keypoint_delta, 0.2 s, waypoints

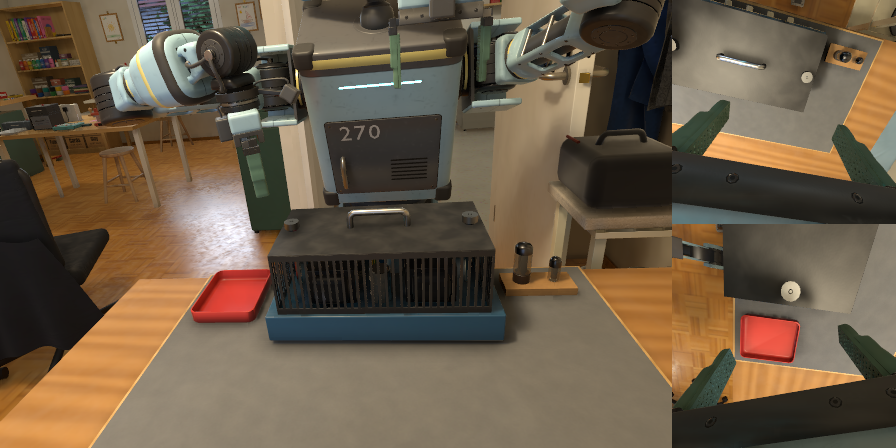R -157 223 714, 6 100 2, 25 1 -97, 110. L 145 77 669, 0 100 0, 99 0 -11, 110. Base. Camera 691, -4 41 91, 100 9 0

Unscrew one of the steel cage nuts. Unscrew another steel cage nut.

R512499500491502497488501496 L500500501500499499500499499 B501500500
